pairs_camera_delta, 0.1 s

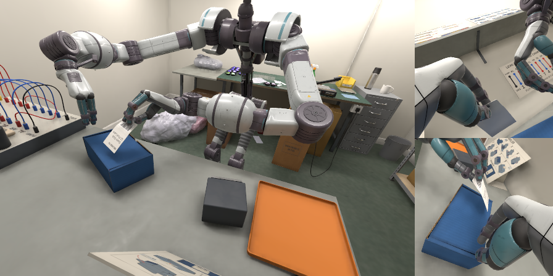R -430 -71 688, -9 86 51, 62 45 -65, 8, tips 22 43 153, 29 72 155, 6 72 154. L -255 -59 629, -65 70 -29, 28 58 76, 0, tips 22 -50 153, 30 -68 154, 6 -66 155. Base. Camera 491, 9 -85 -51

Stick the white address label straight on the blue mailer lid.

R: position x=+0 y=+0 z=+0 rotation rx=-0.1 ry=+0.0 rz=+0.0 grip=+1 thumb thumb_x=+0 thumb_y=-1 thumb_z=+0 index index_x=+0 index_y=+0 index_z=-1 middle middle_x=+0 middle_y=+0 middle_z=+0 | L: position x=-34 y=-5 z=+13 rotation rx=+0.0 ry=+0.9 rz=+0.8 grip=+1 thumb thumb_x=+1 thumb_y=-7 thumb_z=-3 index index_x=+0 index_y=+5 index_z=-2 middle middle_x=+0 middle_y=+3 middle_z=-1 | base forward=+0 left=+0 turn_left=+0.0
